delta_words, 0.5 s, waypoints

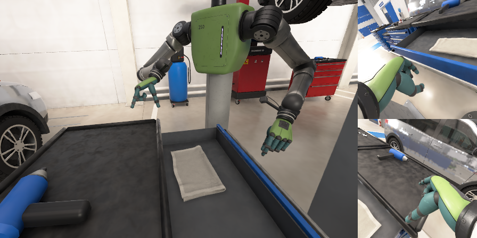R -157 227 683, 4 91 -41, -87 -17 -47, 72, tips 15 -13 123, 15 106 124, 7 44 74, -10 41 66, -21 39 60. L 317 380 531, -37 93 -1, 42 18 89, 19, tips 15 -23 124, 15 -71 125, 6 -43 74, -10 -40 66, -22 -39 59. Camera 1163, -2 40 92, 100 4 0

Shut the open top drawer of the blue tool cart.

R left 12 away 5 ccw 1 open 1t500500500i500501500m500500500l500500500 L left 2 down 25 tipaway 1 ccw 2 tipleft 1t500500500i500500500m500500500r500500500l500500500
